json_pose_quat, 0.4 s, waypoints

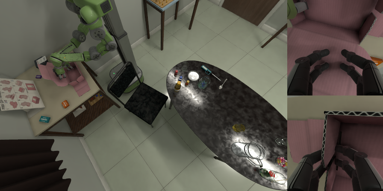R 519 -131 16, 3 -25 -97, -5 97 -25, 0, tips 19 -7 146, 18 5 144, -18 4 144, -18 -8 147. L 605 40 149, 51 -19 -84, -5 97 -25, 26, tips 19 21 147, 18 -21 147, -18 -22 147, -18 20 146. Base. Camera 209 1085 1092, -12 -34 -93, -79 60 -13
{"right": {"position": [0.519, -0.131, 0.016], "rotation": [0.012, -0.027, 0.991, -0.127], "gripper": 0.000, "thumb": [0.019, -0.007, 0.146], "index": [0.018, 0.005, 0.144], "middle": [-0.018, 0.004, 0.144], "ring": [-0.018, -0.008, 0.147]}, "left": {"position": [0.605, 0.040, 0.149], "rotation": [0.257, -0.059, 0.958, -0.113], "gripper": 0.026, "thumb": [0.019, 0.021, 0.147], "index": [0.018, -0.021, 0.147], "middle": [-0.018, -0.022, 0.147], "ring": [-0.018, 0.020, 0.146]}, "base": [0.000, 0.000, 0.000]}

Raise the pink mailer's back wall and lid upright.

{"right": {"position": [0.516, -0.132, 0.008], "rotation": [0.005, -0.031, 0.991, -0.129], "thumb": [0.018, 0.023, 0.125], "index": [0.018, -0.030, 0.120], "middle": [-0.018, -0.031, 0.121], "ring": [-0.018, 0.036, 0.111]}, "left": {"position": [0.560, 0.038, 0.157], "rotation": [0.259, -0.060, 0.958, -0.112], "gripper": 0.027, "thumb": [0.019, 0.020, 0.147], "ring": [-0.018, 0.021, 0.146]}}
